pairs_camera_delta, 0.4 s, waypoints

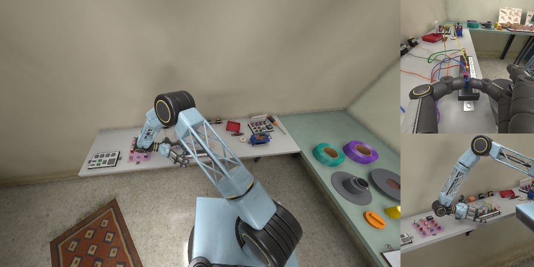R -101 119 906, 94 17 28, 6 76 -65, 5, tips 0 -16 159, 30 95 176, 0 12 161, -30 94 176. Camera 831, 0 -64 -77

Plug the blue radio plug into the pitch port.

position x=+1 y=+2 z=+3 rotation rx=+0.0 ry=+0.3 rz=-0.5 grip=-5 thumb thumb_x=+0 thumb_y=+12 thumb_z=-7 index index_x=+0 index_y=+0 index_z=+0 middle middle_x=+0 middle_y=-19 middle_z=-12 ring ring_x=+0 ring_y=+0 ring_z=+0
